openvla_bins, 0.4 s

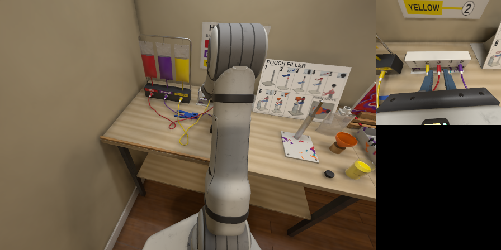R 152 -160 900, 25 -7 97, 97 9 -24, 26. Base. Camera 649, 0 -71 -70

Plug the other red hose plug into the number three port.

114 128 67 127 128 128 114 128 128 128
